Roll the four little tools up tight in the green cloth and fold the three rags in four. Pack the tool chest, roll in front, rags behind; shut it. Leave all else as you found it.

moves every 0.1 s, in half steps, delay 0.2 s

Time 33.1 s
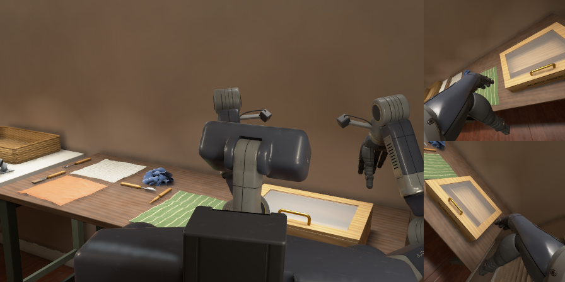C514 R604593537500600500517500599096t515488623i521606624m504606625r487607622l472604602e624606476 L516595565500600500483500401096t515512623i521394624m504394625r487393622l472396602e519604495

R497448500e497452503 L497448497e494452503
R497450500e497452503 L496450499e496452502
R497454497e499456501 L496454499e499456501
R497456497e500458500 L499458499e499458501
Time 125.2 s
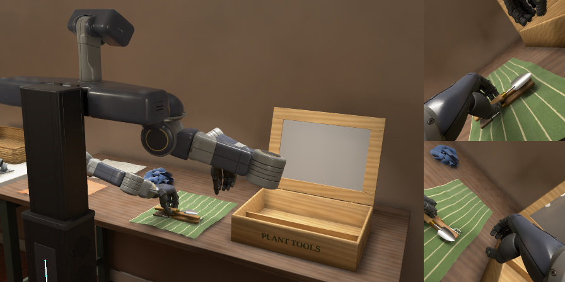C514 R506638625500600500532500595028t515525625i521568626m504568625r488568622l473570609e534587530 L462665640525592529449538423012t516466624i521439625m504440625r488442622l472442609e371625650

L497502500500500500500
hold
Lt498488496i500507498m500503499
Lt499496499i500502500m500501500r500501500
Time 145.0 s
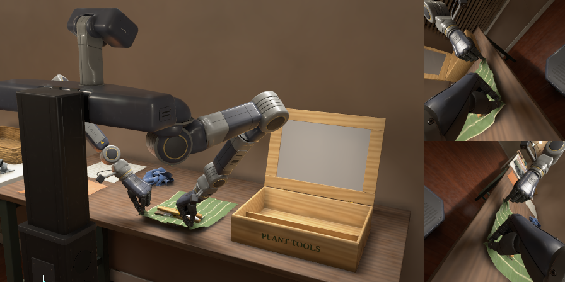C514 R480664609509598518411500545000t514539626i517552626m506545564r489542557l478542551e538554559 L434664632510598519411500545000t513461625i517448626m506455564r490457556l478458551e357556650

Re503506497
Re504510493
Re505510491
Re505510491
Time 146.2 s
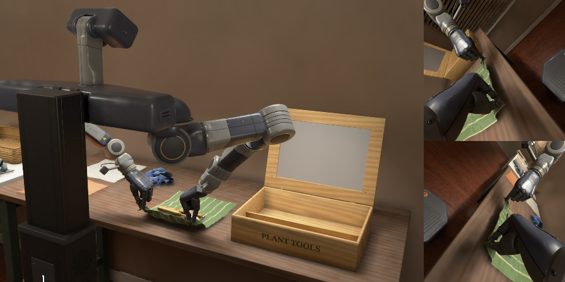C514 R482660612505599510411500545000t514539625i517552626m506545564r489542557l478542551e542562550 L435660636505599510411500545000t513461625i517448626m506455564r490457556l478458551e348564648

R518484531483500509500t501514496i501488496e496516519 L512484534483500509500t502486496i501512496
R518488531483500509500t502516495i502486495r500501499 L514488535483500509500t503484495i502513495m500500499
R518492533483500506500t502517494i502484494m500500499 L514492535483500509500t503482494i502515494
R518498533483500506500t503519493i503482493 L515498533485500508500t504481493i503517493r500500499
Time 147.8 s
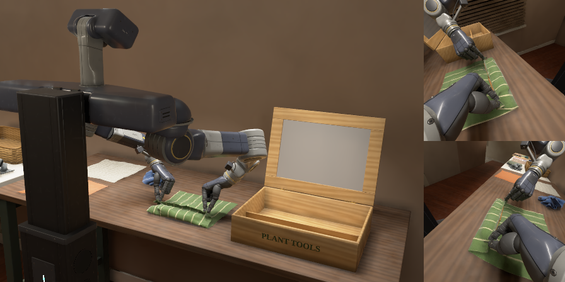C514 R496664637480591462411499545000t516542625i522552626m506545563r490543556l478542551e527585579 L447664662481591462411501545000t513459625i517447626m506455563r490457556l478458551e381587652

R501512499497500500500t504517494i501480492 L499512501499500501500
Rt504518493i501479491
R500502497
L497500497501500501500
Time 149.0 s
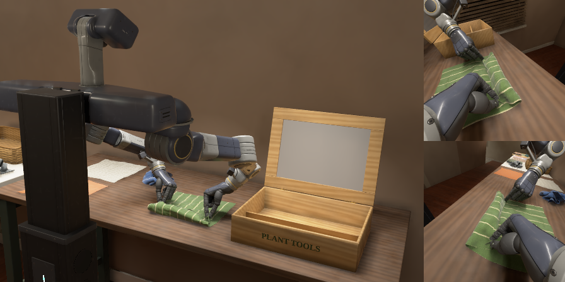C514 R497670639480590461411500545000t511543624i516555626m506545563r490543556l478542551e521591583 L448670664481590461411501545000t511457624i516445626m506455563r490457556l478458551e388592650

R501504496501500499500
hold
hold
hold
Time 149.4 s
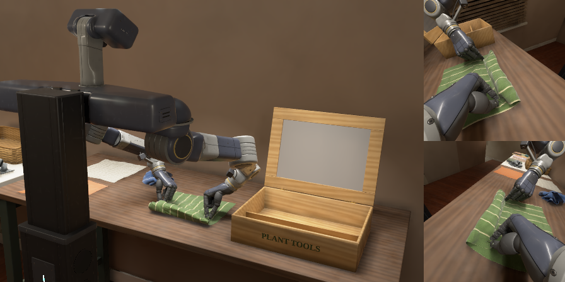C514 R497671640481591463411500545000t511543624i516554626m506545563r490543556l478542551e522591582 L449671664482591464411500545000t511457624i516445626m506455563r490457556l478458551e387592650

L494500500
R503498497t505513495i503483494m500500501r500499501l500500501 L493500502t505486495i503517494m500500501r500501501l500500501
R504500496t505499499i501497498m500499506r500500503l501498503 L493500502t505500499i501503498m500502504r500500503l501502503
R504500496t504486500i499512500m500499509r500498508l501497505 L493500502t504514500i499490499m500501507r500502508l501503505
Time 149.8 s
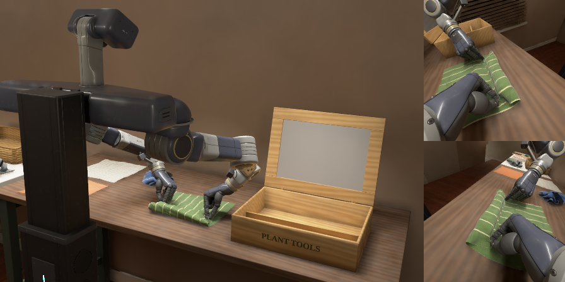C514 R498671640481591464411500545000t511543624i516555626m506545563r490543556l478542551e522591582 L449671665482591464411500545000t511457624i516445626m506455563r490457556l478458551e387592650

R507500496t504483500i499513499m500501508r500499505l500499504 L493500502t504517500i498484500r500502505l500501504
Rt502483500i499514498m500501504l500499503 L493500502t502516500i499486499m500500504r500501503l500501503
R503498497t500492500i499510498m500500502r500500502 L494498500t500507500i499490499m500500502r500500502
R503498497i499508499l501500502 L496498499t500502500m500500502r500500502l500500502
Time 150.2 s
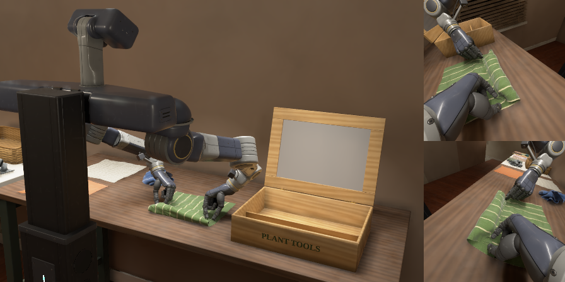C514 R499672639482591464411500545009t515530624i516564626m506544572r490541562l478539556e522591582 L448672666482591464411500545010t515470624i515434626m506457570r490459562l478461556e387592650

R501498496m500499501r500500502l501500502 L496498499m500500502r500500502l501500502
R501498496i499501501m500499501 L494498500i500501500m500500502r500500502
Ri500497501r500499501l500500502 Li500503500m500500502l501500502
Ri500495501m500500501 Li500504500r500501501
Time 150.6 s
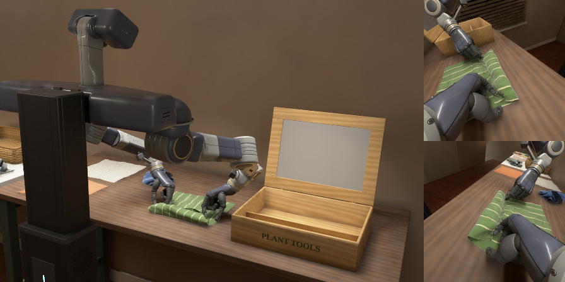C514 R500672639481591464411500545018t515525624i515573624m506544573r490541565l479539558e522591582 L447672666482591464411500545017t515475624i515428625m507457572r490459565l479461558e386592650

Rt500501500r500499501 Ll500500501
hold
hold
hold
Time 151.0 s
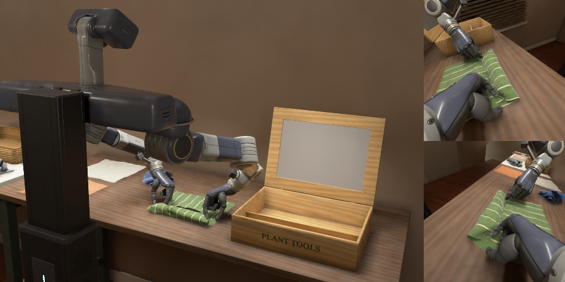C514 R500672639482591464411500545016t515526624i515568625m506543574r490540566l478539560e522591582 L446672666482591464411500545015t515475624i515431625m507457574r490460566l479461560e386592650

hold
R498496496
hold
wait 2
R499486499504500498500 L499486499501500499500
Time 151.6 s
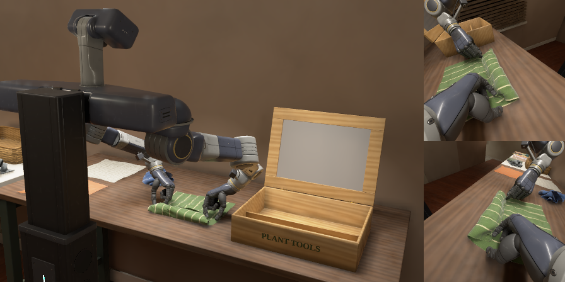C514 R500671639482591464411500545015t515526624i515568625m506543574r490540566l478539560e522591582 L446672666482591464411500545015t515475624i515431625m507457574r490460566l479461560e386592650

R500474500506500497500 L499472499506500497500
R501460499510500495500 L497458500510500495500
R503452497511500494500 L496452499511498494500
R503452494511506494500 L494452497511492494500
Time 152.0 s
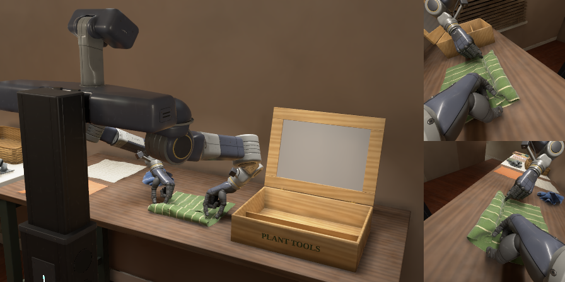C514 R500669640483592465411500545015t515526624i515568625m506543574r490540566l478539560e525589580 L447669667483592466411500545015t515475624i515431625m507457574r490460566l479461560e384590651

R503458491513514495500 L493458496511486494500
R501466487513522495500 L491468495511480494500
R500474486510526495500 L488476492511474494500
R500480486510528495500 L487478491511470494500
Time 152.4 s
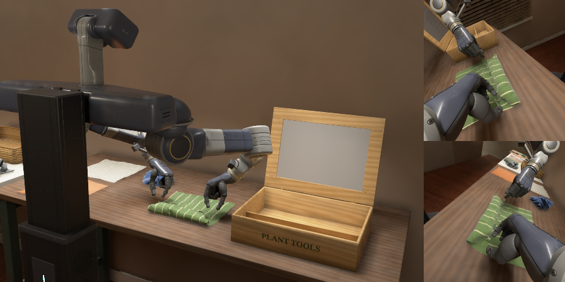C514 R501659639485596474413500550015t515526624i515568625m506543574r490540566l478539560e533579572 L446660667488596473408500540015t515475624i515431625m507457574r490460566l479461560e372581653

R500480486511530497500 L487480491511470494500
R500480486511530497500 L490480490508472494500
R500480486511528497500 L490480490508472494500
R498480484511528494500 L490480490511472494500
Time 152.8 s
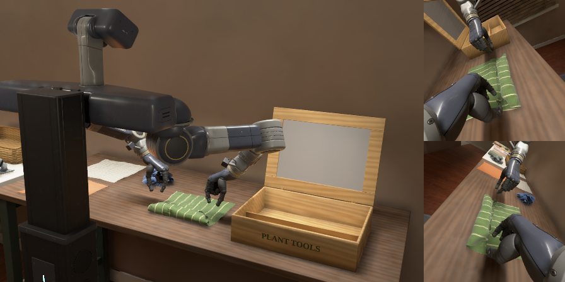C514 R501655637485598485425498567015t515526624i515568625m506543574r490540566l478539560e539572560 L444655666497598480402502520015t515475624i515431625m507457574r490460566l479461560e358574652

R498480484510528495500 L488480489511472494500
R500480486511526497500 L490482490508474494500
R500484489508522497500 L491484492507478496500
R498488490506516497500 L494488495506484497500
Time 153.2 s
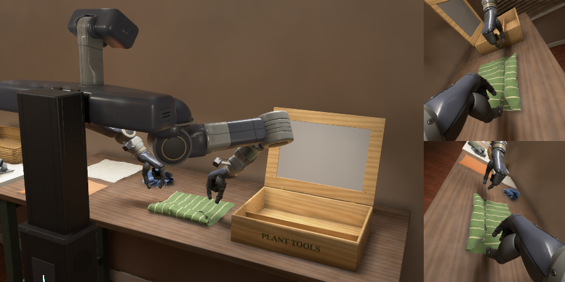C514 R501651635486599496441495581015t515526624i515568625m506543574r490540566l478539560e542564551 L442651664505599487400505500015t515475624i515431625m507457574r490460566l479461560e349566649

R498492493504512498500 L494492497504488498500
L497496497501494499500
hold
hold
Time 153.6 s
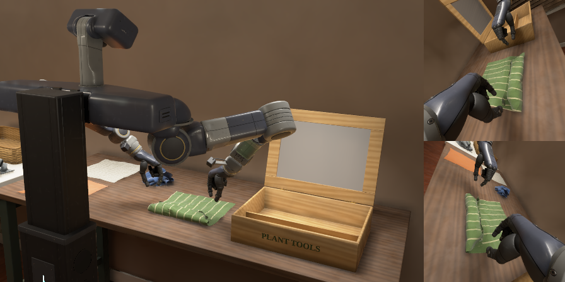C514 R501648633488599503453492588015t515526624i515568625m506543574r490540566l478539560e542558548 L441648663509599492401508486015t515475624i515431625m507457574r490460566l479461560e347559647

hold
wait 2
R500500500
L500500500
hold
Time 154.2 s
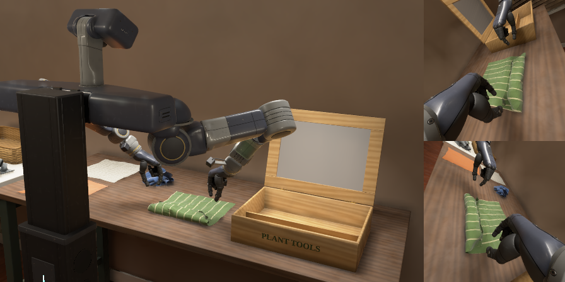C514 R501648633488599503453492588015t515526624i515568625m506543574r490540566l478539560e542558548 L441648663510599492401509486015t515475624i515431625m507457574r490460566l479461560e346559647

R499498499
hold
Li500500501
Lt500504501i500495502m499500505r500500501
Lt500515502i501487502m499498519r500502512l501501504
Lt500527501i503474501m498478542r498488541l501499526
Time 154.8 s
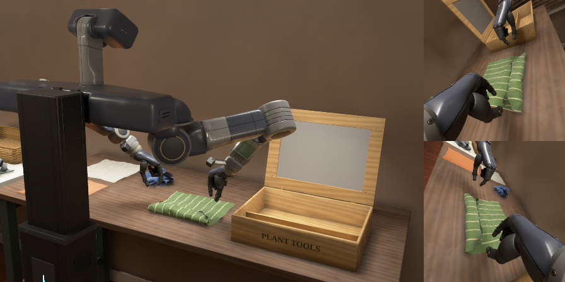C514 R501648633488599503453492588015t515526624i515568625m506543574r490540566l478539560e542558548 L441648664510599492401509486015t515475624i515431625m507457574r490460566l479461560e346560647

Lt500531498i503470498m498445545r497461553l497476546
Lt500524497i505480498m498447530r496435540l491442539
Li504489497m500464508r500452517l492441518
Lm500482500r501475501l495459497
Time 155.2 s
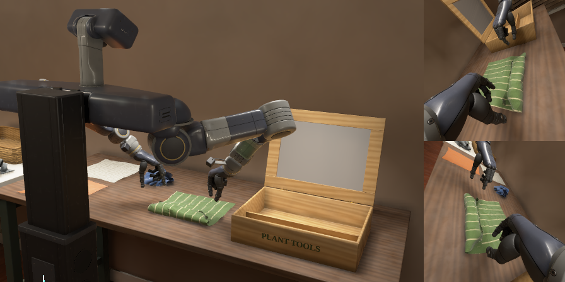C514 R501648633488599503453492588015t515526624i515568625m506543574r490540566l478539560e542558548 L441648664510599492401509486050t515494626i517410628m505447607r489458595l481463577e347560647

Lr501488498l500485495
Ll501493496
Rt500499501i500501501
Rt500492502i500510502m499501508r500499504
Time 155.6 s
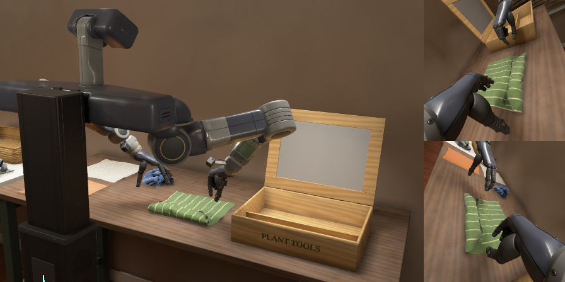C514 R501648633488599503453492588015t515526624i515568625m506543574r490540566l478539560e542558548 L441648664510599492401509486096t515512623i521394624m504395626r488399623l471399604e346560647

Rt500479502i501519502m498509530r500499521l502496510
Rt500469500i503527500m497536547r497522548l500507535
Rt500470497i505526497m497558540r497553551l495538547
Ri505518496m500552519r497565531l491566530
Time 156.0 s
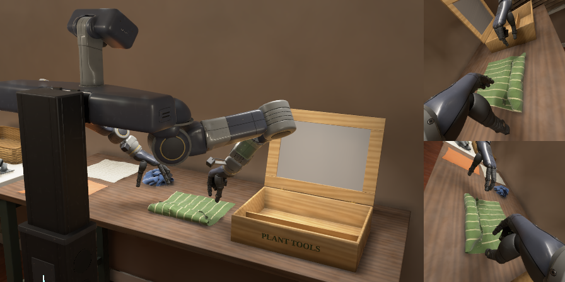C514 R501648633488599503453492588029t515518626i515578627m506544586r490538573l479538562e542558548 L441648664510599492401509486096t515512623i521394624m504394626r488393622l472396602e346560647

Rm501527504r500541508l493551510
Rm501511499r501517498l499525496
Rr501508499l501508496
Rr500506499l501506497
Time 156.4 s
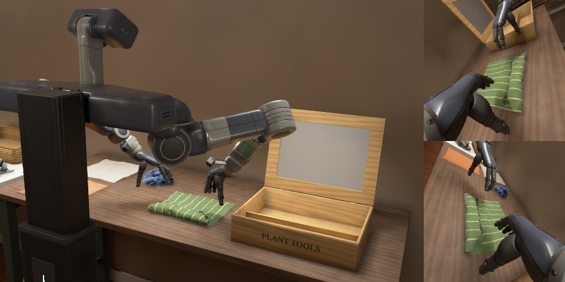C514 R501648633488599503453492588096t515488623i520601626m504602626r487599623l472594607e542558548 L441648664510599492401509486096t515512623i521394624m504394626r488393622l472396602e346560647

Rm500501500
hold
Rl499502499
hold
hold
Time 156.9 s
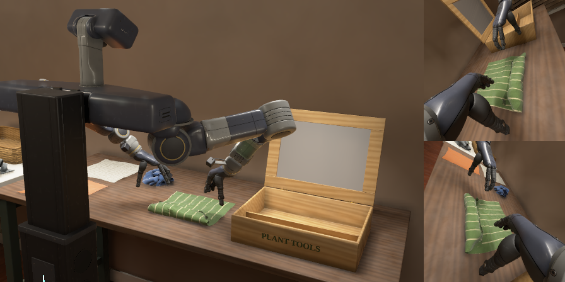C514 R501648633488599503453492588096t515488623i521601626m504606625r487607621l472604603e542558548 L441648664510599492401509486096t515512623i521394624m504394626r488393622l472396602e346560647

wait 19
R497498500503500500500
R487498505507502504500
R473496511512506511500e504522498
R461492521518510516500e506532497
R454488528525516520500e507554493
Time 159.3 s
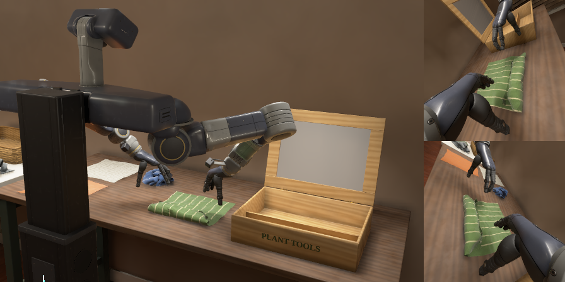C514 R499648634486599507454487588096t515488623i521601626m504606625r487607621l472604602e542559547 L441648664510599492401509486096t515512623i521394624m504394626r488393622l472396602e346560647

R452482534529524525500e508568486
R459478535531532526500
R470478529526540525500e501588476
R485484522519546523500e496588472
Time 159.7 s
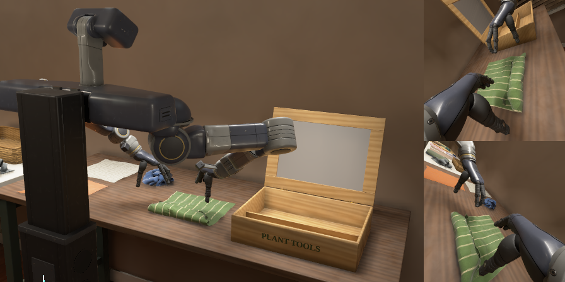C514 R490645641474594525468468589096t515488623i521601626m504606625r487607621l472604602e544568545 L441648664510599492401509486096t515512623i521394624m504394626r488393622l472396602e346559647

R496494510508550521500e489588473
R503504497498550517500e484588474
R504518481489546515500e478586474
R500526470482538513500e474578475
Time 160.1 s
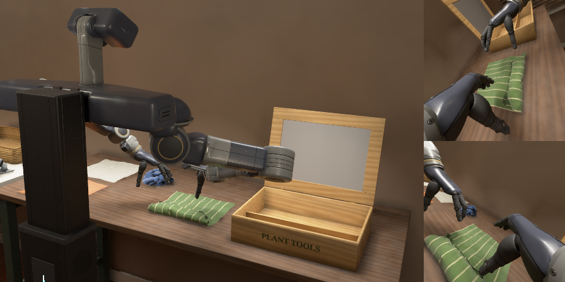C514 R487642647472583548510453588096t515488623i521601626m504606625r487607621l472604602e543587539 L441648664510599492401509486096t515512623i521394624m504394626r488393622l472396602e347559647

R496528463476530511500e472566480
R490528461475522509500e474554487
R488524464479516508500e477542489
R486516471483510506500e483528495
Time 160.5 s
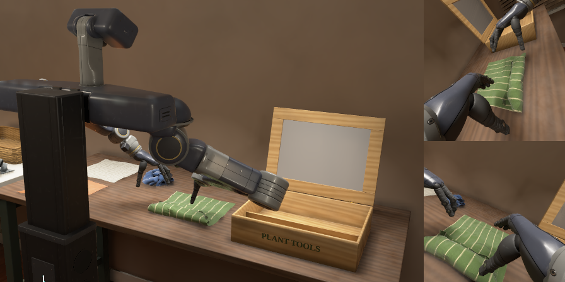C514 R487648641476588542537468587096t515488623i521601626m504606625r487607621l472604602e537604534 L441648664510599492401509486096t515512623i521394624m504394626r488393622l472396602e347559647

R491508480489506503500e490514499
Re496506502
R500500497
hold
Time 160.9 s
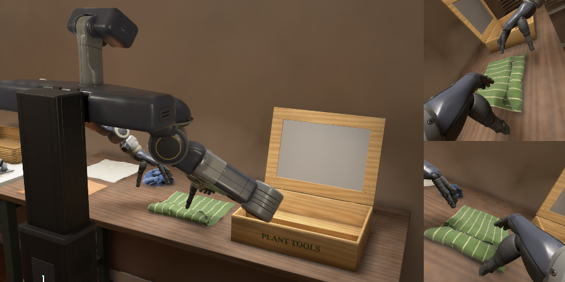C514 R484651635475591534544479587096t515488623i521601626m504606625r487607621l472604602e534611531 L441648664510599492401509486096t515512623i521394624m504394626r488393622l472396602e347559647

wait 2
L501498496501500499500
L512496493500498492500
L529494486499494483500e496522502
L545488479498490473500e496534502
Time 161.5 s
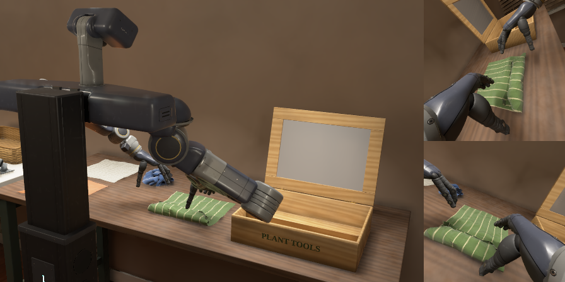C514 R484651635475591534544479587096t515488623i521601626m504606625r487607621l472604602e533611531 L441648664510599492401509486096t515512623i521394624m504394626r488393622l472396602e347559647

L554484477497484465500e487548499
L557478483499476460500e484564496
L553474490497468459500
L542474496496460463500e481586485
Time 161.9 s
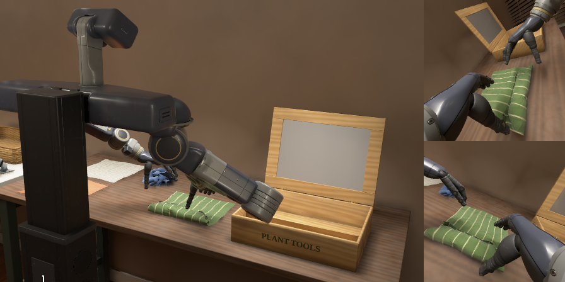C514 R484651635475591534544479587096t515488623i521601626m504606625r487607621l472604602e533611532 L451646660529595492406527478096t515512623i521394624m504394626r488393622l472396602e345566647

L527480503492454471500e484588479
L509494505490450482500e486590474
L492506503486450492500e491588469
L480520495480454501500e493582466
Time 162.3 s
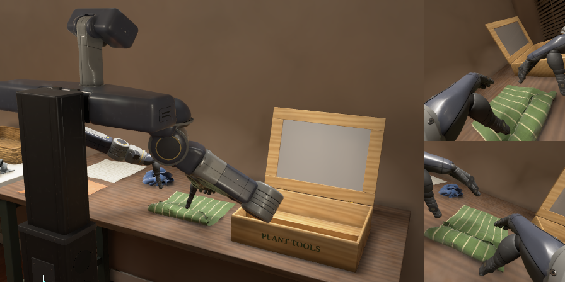C514 R484651635475591534544479587096t515488623i521601626m504606625r487607621l472604602e533611532 L461640660554584501427548452096t515512623i521394624m504394626r488393622l472396602e341583644

L474530484479460508500e499574466
L472534474476470513500e503564467
L473532467476478516500e503552470
L478528465481486515500e505540477
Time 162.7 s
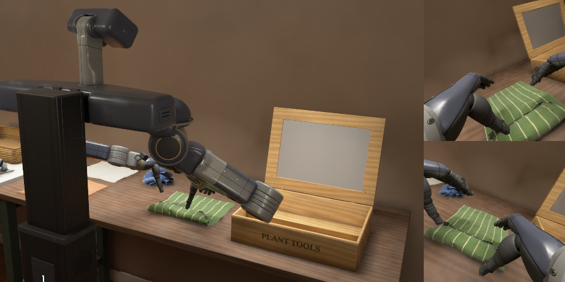C514 R484651635475591534544479587096t515488623i521601626m504606625r487607621l472604602e533611532 L459643660554583509447542427096t515512623i521394624m504394626r488393622l472396602e339601637

L483520471485490510500e504528484
L490510482490494507500e501514493
L494502492e503504497
hold
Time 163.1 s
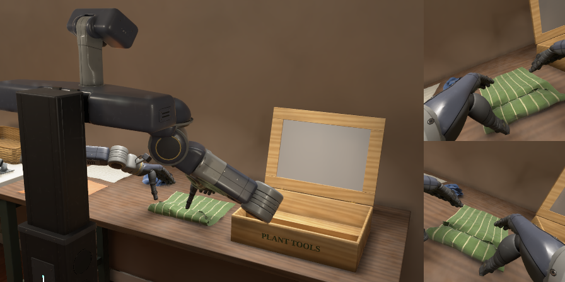C514 R484651635475591534544479587096t515488623i521601626m504606625r487607621l472604602e533611532 L453651652544590501456523413096t515512623i521394624m504394626r488393622l472396602e339611631

hold
L501500499
hold
hold
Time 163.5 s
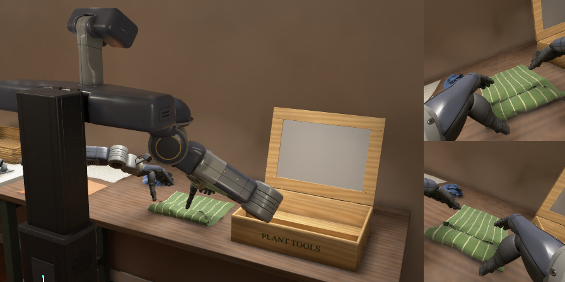C514 R484651635475591534544479587096t515488623i521601626m504606625r487607621l472604602e533611532 L452651651542591500456521413096t515512623i521394624m504394626r488393622l472396602e340612630

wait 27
R497506500t500502501i501500500m500497500r500497500l500498501 L501506499t500494502i500505502m500502500r500502500l500502501
R494516503499500501500t500511501i500492500m500489500r500489500l501492504 L506514500497500500500t500490502i500509502m500511500r500511500l500508504
R493524507494500503500t500512501m500488500r500488500l501492504 L510522498496502502500t500491501i500508501m500511500r500511499l500508505
R492530512494500503500t500505501i500501499m500499500r500494500l500496502 L514528500494502503500m500510500r500510499
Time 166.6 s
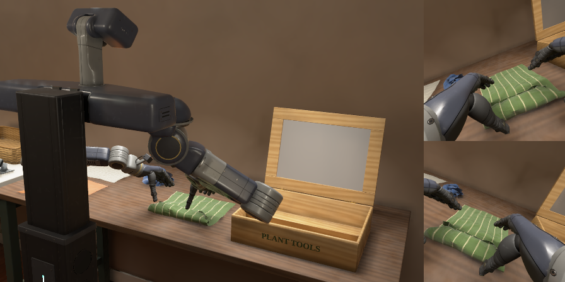C514 R484652635475591534544479587096t515488623i521601626m504606625r487606621l472604602e533612532 L452652652542591501456521413096t515511623i521395624m504394626r488394622l472396602e340612630

R492534512494500503500t500507502i500502500m500501500r500497500l500497501 L514536500494500503500t500497500i500503500r500504500l500504502
R492536509494500503500t500499499i500498499m500497500r500498500l500498501 L514538500494500503500t500497500i500504500m500502500
R492538506i500496500m500495500e492508514 L510538498496500502500t500496501i500502501e514510502
R494538503t500499499i500497500m500495500e492510509 L506536500t500498500i500501500
